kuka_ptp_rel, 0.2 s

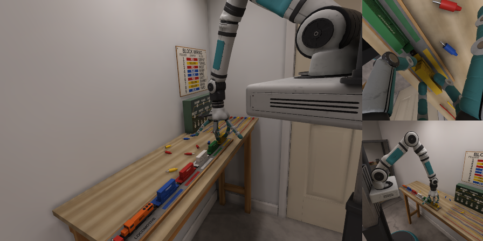R joints 8 43 117 0 23 61, 493 -56 53, -4 0 -100, 36 -93 -2, 45, tips 0 -31 146, 112 -36 129, 18 24 147, -18 25 147, -112 -37 129. Torso joints 822. Base. Camera -109 619 370, 78 -57 -24, -60 -79 -9

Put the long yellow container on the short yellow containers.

PTP_REL {A1 -0.02, A2 -1.35, A3 0.50, A4 0.00, A5 0.84, A6 0.02}
GRIP(45.6)
SET_thumb({thumb_x 0.0, thumb_y -1.7, thumb_z 0.0})
SET_middle({middle_x 0.5, middle_y 0.9, middle_z 0.0})
